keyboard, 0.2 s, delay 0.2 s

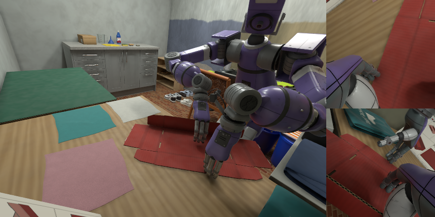R 194 383 529, 0 100 -5, -9 -5 -99, 85, tips 15 -4 124, 21 96 125, 4 96 125, -12 97 122. L 213 359 374, 37 85 37, 60 -53 60, 96, tips 15 12 123, 21 -106 124, 3 -107 125, -12 -107 122. Base. Camera 406, 4 46 89, 100 -8 0

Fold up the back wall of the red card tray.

R> a1 f2 s2 i2 l1 x1 thumb 1 2 1
